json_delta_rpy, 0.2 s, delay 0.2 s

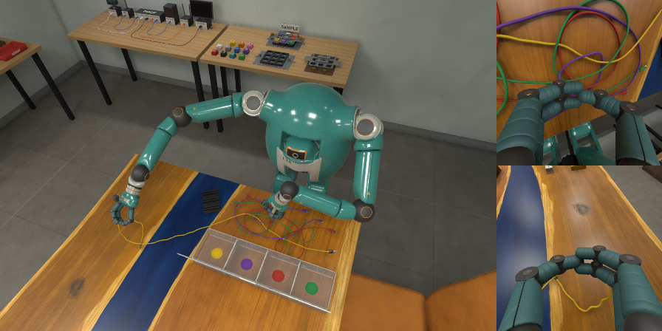R 639 -624 888, 77 -15 -62, -21 -98 -1, 0, tips 0 -6 129, 12 3 130, -12 0 129. L 315 -64 809, -5 -34 -94, -16 -92 34, 0, tips 0 6 129, 12 -3 130, -12 -3 130. Base. Camera 1056 182 2017, -60 -28 -75, -37 93 -4

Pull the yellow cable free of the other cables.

{"right": {"position": {"x": -4.4, "y": -13.9, "z": -33.0}, "rotation": {"roll": 0.3, "pitch": 1.3, "yaw": -0.8}}}
